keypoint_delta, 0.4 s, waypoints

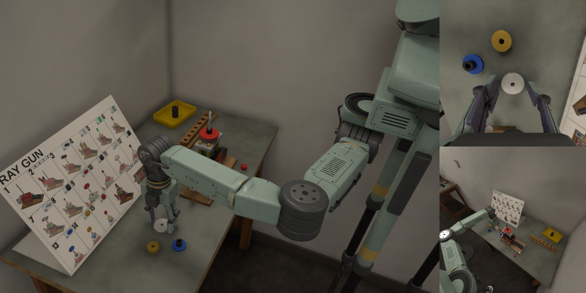R -119 773 658, 1 100 0, -93 1 38, 56. Base. Camera 1571, 4 61 79, 100 -6 0

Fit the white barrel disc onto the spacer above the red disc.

R500508501496500502504499498 B500500500
